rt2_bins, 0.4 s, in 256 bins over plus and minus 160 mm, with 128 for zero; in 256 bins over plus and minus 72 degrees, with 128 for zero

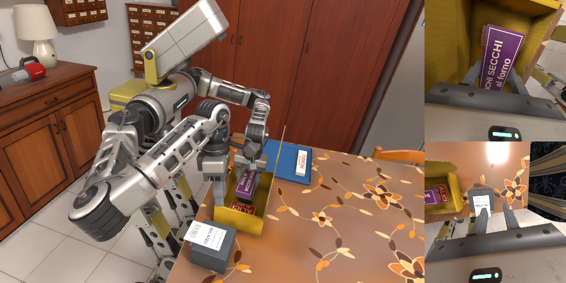R 350 -286 296, 19 -14 -97, 16 -97 17, 34. L 376 -2 118, 0 0 -100, -100 1 0, 57. Base. Camera 463 -735 751, -25 80 -54, 94 33 4

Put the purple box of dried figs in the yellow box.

0 128 128 128 128 128 128 176 128 128 91 128 128 128 131 128 128 128
